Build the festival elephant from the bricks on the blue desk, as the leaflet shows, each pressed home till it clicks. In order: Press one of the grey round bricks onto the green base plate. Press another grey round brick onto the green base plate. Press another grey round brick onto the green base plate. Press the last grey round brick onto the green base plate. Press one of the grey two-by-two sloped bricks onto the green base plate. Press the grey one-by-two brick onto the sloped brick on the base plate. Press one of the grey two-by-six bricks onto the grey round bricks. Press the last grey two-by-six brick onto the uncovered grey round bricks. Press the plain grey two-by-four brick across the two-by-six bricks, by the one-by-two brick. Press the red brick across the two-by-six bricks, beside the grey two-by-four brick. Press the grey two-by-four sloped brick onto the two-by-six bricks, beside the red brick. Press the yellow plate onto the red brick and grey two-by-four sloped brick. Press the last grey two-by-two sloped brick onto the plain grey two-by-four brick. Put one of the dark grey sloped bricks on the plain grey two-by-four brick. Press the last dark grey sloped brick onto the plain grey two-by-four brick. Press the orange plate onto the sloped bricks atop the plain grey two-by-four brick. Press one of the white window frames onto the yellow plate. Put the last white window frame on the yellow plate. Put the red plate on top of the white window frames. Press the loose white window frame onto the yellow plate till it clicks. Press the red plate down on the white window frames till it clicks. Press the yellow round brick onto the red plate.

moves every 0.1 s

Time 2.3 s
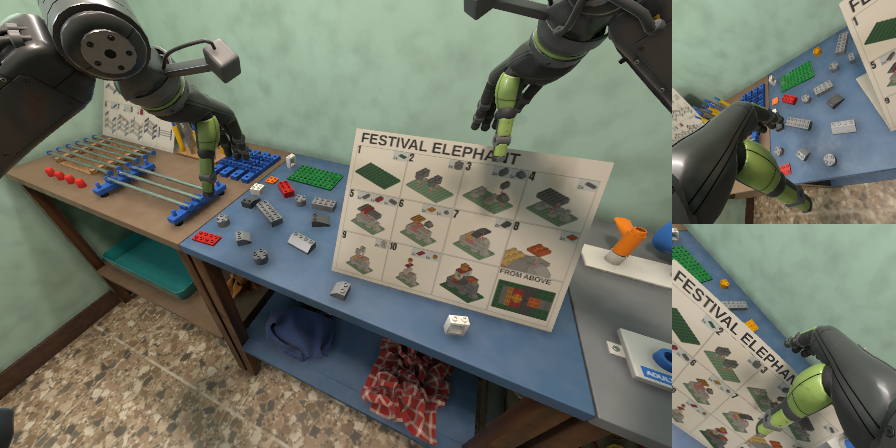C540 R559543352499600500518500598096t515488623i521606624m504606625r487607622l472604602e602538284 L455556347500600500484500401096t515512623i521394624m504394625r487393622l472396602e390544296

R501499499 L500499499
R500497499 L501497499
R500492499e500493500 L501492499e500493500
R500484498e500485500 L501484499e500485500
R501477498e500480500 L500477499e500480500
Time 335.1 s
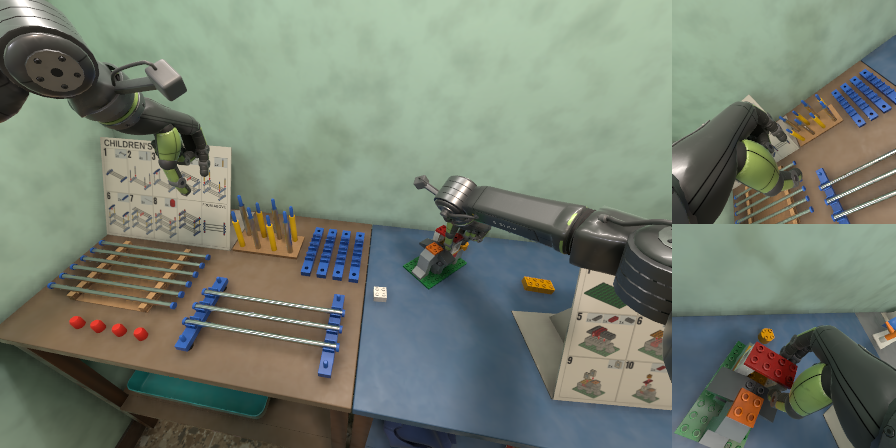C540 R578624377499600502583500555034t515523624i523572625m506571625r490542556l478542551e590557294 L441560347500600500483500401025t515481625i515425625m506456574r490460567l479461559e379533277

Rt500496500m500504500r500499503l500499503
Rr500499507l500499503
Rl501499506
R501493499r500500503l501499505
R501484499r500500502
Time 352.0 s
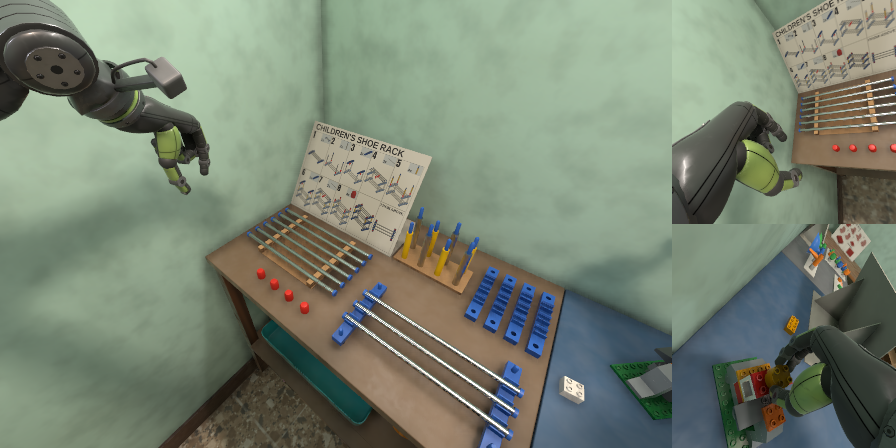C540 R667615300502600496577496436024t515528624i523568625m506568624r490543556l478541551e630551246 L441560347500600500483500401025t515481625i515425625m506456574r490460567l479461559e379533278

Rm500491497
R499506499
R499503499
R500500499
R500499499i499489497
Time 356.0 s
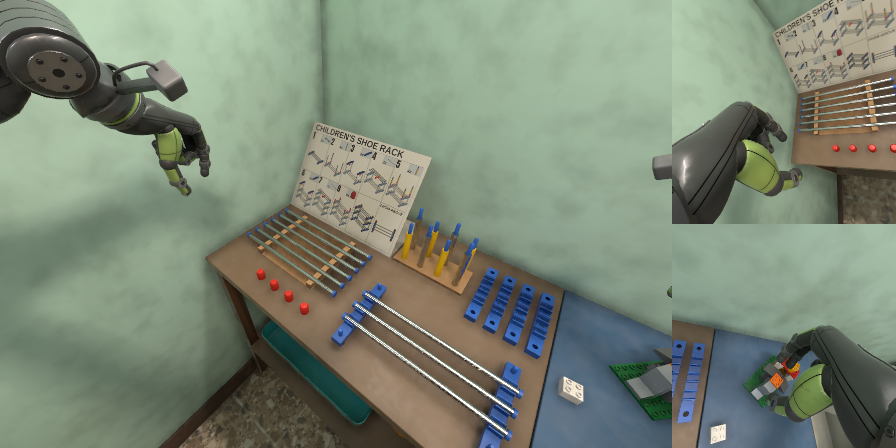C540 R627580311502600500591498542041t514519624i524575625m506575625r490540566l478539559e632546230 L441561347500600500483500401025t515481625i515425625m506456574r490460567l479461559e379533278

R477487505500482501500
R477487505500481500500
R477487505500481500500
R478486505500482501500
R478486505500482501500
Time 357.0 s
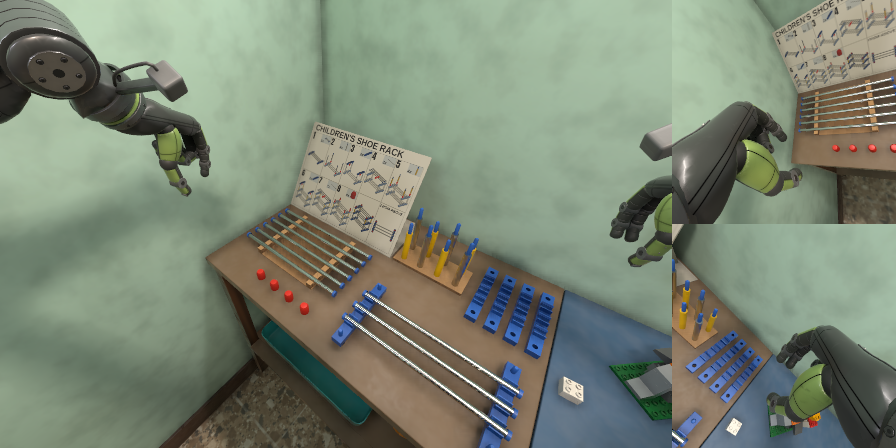C540 R603567318501600500542500591041t514519624i524575625m506575625r490540566l478539559e631542233 L441561347500600500483500401025t515481625i515425625m506456574r490460567l479461559e379533278

R478487505500482501500e497490505
R480488504500484501500e497491505
R484490503500487501500
R490494502500492501500
R496497500501497500500
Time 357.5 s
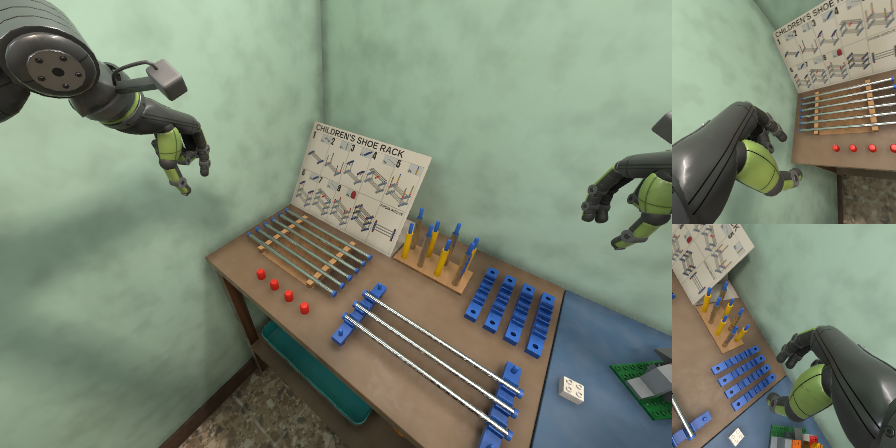C540 R594562321500600499518501598041t514519624i524575625m506575625r490540566l478539559e630538236 L441560347500600500483500401025t515481625i515425625m506456574r490460567l479461559e379533278

hold
R500499498500500500500
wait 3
R500499499
hold
R501499499
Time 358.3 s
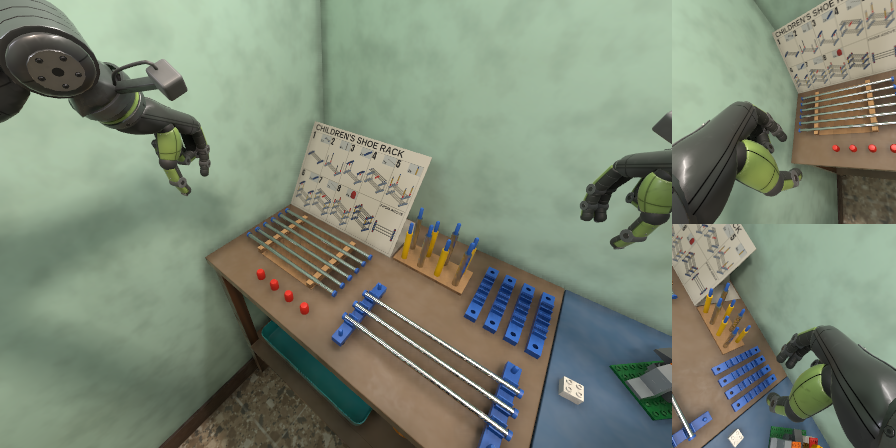C540 R594562321500600500517500599041t514519624i524575625m506575625r490540566l478539559e630538236 L441560347500600500483500401025t515481625i515425625m506456574r490460567l479461559e379533277

hold
hold
hold
hold
hold
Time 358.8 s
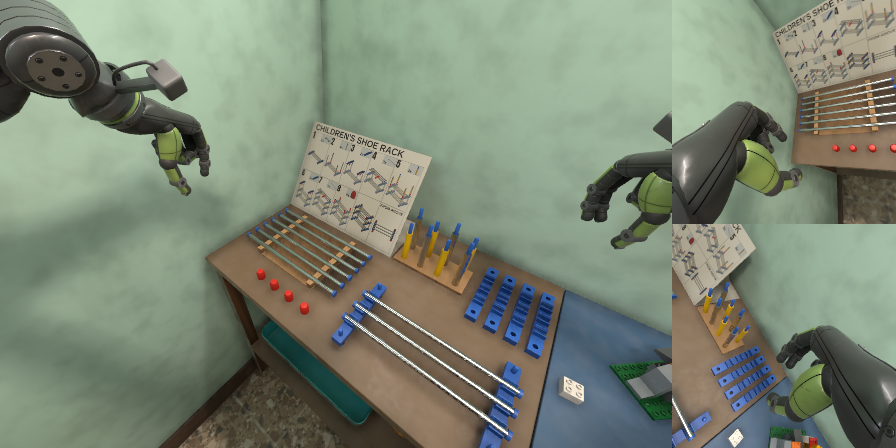C540 R594562321500600500517500599041t514519624i524575625m506575625r490540566l478539559e630538236 L441560347500600500483500401025t515481625i515425625m506456574r490460567l479461559e379533278

hold
hold
hold
hold
hold
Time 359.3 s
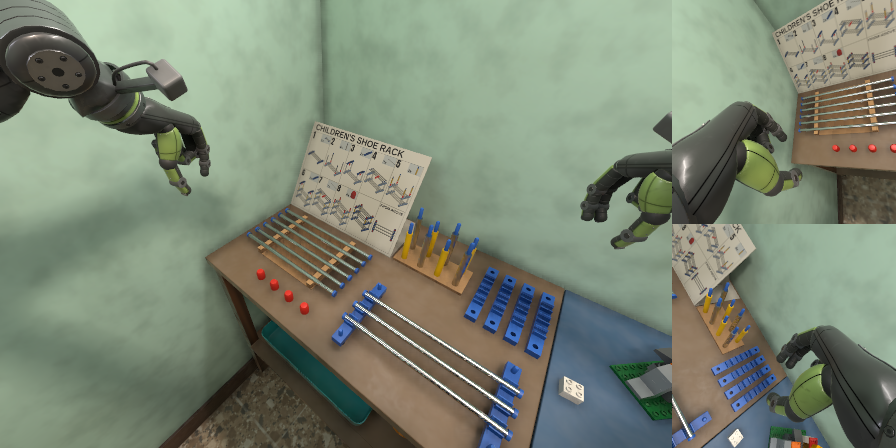C540 R594562321500600500517500599041t514519624i524575625m506575625r490540566l478539559e630538236 L441560347500600500483500401025t515481625i515425625m506456574r490460567l479461559e379533278

done
